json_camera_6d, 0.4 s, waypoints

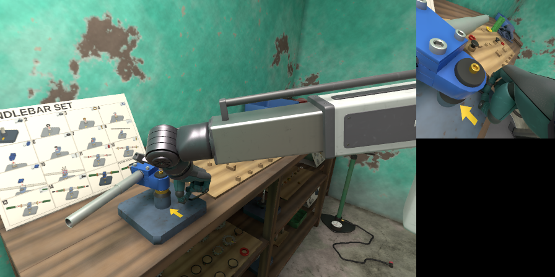R -51 167 659, -2 94 35, 48 -30 82, 0, tips 18 39 104, 21 52 103, 7 32 70, -8 29 64, -17 31 56. Base. Camera 433, 2 -93 -36
{"arm": {"position": [-0.051, 0.167, 0.659], "rotation": [-0.877, -0.184, 0.444, 0.481, -0.302, 0.823], "gripper": 0.000, "thumb": [0.018, 0.039, 0.104], "index": [0.021, 0.052, 0.103], "middle": [0.007, 0.032, 0.070], "ring": [-0.008, 0.029, 0.064], "little": [-0.017, 0.031, 0.056]}, "base": [0.000, 0.000, 0.000]}

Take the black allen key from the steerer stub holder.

{"arm": {"position": [-0.054, 0.170, 0.655], "rotation": [-0.781, -0.232, 0.581, 0.625, -0.267, 0.734], "gripper": 0.000, "thumb": [0.020, 0.045, 0.100], "index": [0.020, 0.049, 0.100], "middle": [0.007, 0.032, 0.070], "ring": [-0.008, 0.029, 0.063], "little": [-0.016, 0.031, 0.057]}, "base": [0.000, 0.000, 0.000]}
